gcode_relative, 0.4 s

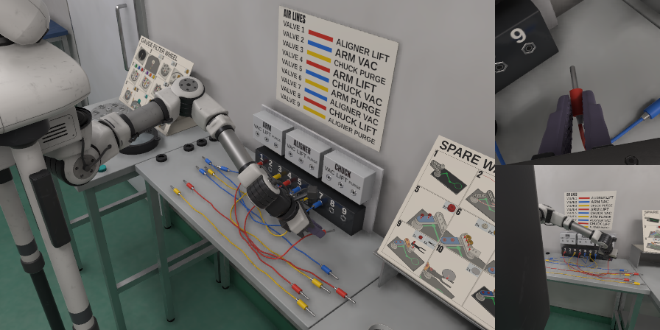R 699 -400 65, 61 -36 -71, -51 -86 0, 12. Camera -101 -963 917, 57 60 -55, 72 -69 -1

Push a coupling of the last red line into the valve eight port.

G91 G1 X34.6 Y30.2 Z-2.1 A0.0 B-0.1 C16.0 S0.0
